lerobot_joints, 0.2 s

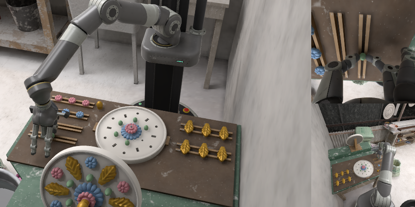R joints 41 56 9 68 -26 66 -47, 617 -409 819, 0 0 -100, 100 -5 0, 14, tips 0 -21 176, 30 110 168, 0 17 178, -30 110 168. Torso joints 714. Camera 1484 138 1959, -70 -8 -70, -16 99 4
{"j1.pos": 41.1, "j2.pos": 56.5, "j3.pos": 8.5, "j4.pos": 67.7, "j5.pos": -26.5, "j6.pos": 66.4, "j7.pos": -47.2, "grip.pos": 9, "thumb_x.pos": 0.0, "thumb_y.pos": -20.8, "thumb_z.pos": 175.5, "index_x.pos": 30.3, "index_y.pos": 110.3, "index_z.pos": 168.3, "middle_x.pos": 0.0, "middle_y.pos": 16.9, "middle_z.pos": 177.5, "ring_x.pos": -30.3, "ring_y.pos": 110.3, "ring_z.pos": 168.3, "t1.pos": 713.6}

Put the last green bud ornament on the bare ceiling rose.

{"j1.pos": 41.0, "j2.pos": 55.1, "j3.pos": 8.4, "j4.pos": 67.9, "j5.pos": -26.6, "j6.pos": 67.8, "j7.pos": -47.6, "grip.pos": 0, "thumb_x.pos": 0.0, "thumb_y.pos": -11.8, "thumb_z.pos": 172.3, "index_x.pos": 30.3, "index_y.pos": 103.9, "index_z.pos": 172.0, "middle_x.pos": 0.0, "middle_y.pos": 3.0, "middle_z.pos": 172.6, "ring_x.pos": -30.3, "ring_y.pos": 103.9, "ring_z.pos": 172.0, "t1.pos": 713.8}
